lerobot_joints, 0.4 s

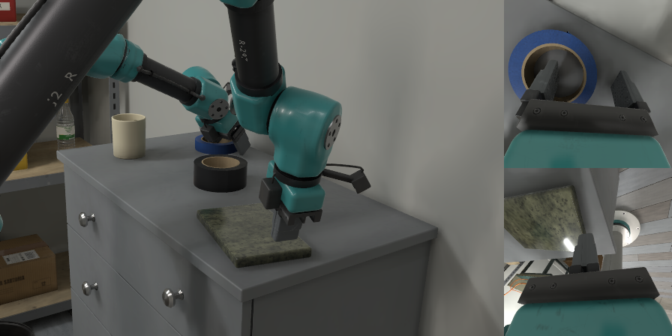R joints 0 27 121 -16 26 41, 538 -272 917, 12 23 -97, -45 -85 -26, 0. L joints -4 70 50 -38 30 26, 948 213 874, 58 0 -81, 0 -100 1, 84. Camera -162 -776 1299, 73 60 -31, 64 -76 4
{"right_j1.pos": -0.1, "right_j2.pos": 26.5, "right_j3.pos": 121.0, "right_j4.pos": -15.8, "right_j5.pos": 26.3, "right_j6.pos": 40.6, "right_grip.pos": 0, "left_j1.pos": -4.0, "left_j2.pos": 69.6, "left_j3.pos": 49.5, "left_j4.pos": -38.4, "left_j5.pos": 30.4, "left_j6.pos": 26.0, "left_grip.pos": 89}

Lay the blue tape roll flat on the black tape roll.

{"right_j1.pos": -0.1, "right_j2.pos": 26.5, "right_j3.pos": 121.0, "right_j4.pos": -15.8, "right_j5.pos": 26.3, "right_j6.pos": 40.6, "right_grip.pos": 0, "left_j1.pos": -4.0, "left_j2.pos": 69.6, "left_j3.pos": 49.6, "left_j4.pos": -39.0, "left_j5.pos": 30.5, "left_j6.pos": 26.9, "left_grip.pos": 47}
